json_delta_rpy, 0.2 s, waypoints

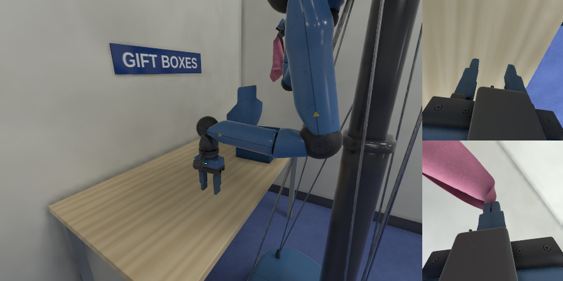R 367 -640 710, 58 -80 -15, 73 42 53, 2. L 305 248 91, 0 0 -100, -100 -4 0, 45. Base. Camera -65 743 471, 56 -77 -31, -82 -57 -4

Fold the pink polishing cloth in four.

{"right": {"position": {"x": 17.9, "y": 13.9, "z": 22.2}, "rotation": {"roll": -0.7, "pitch": -2.9, "yaw": 3.5}, "grip": 0.05}, "left": {"position": {"x": -0.1, "y": -0.1, "z": 0.1}, "rotation": {"roll": 0.0, "pitch": -0.1, "yaw": 0.0}}}
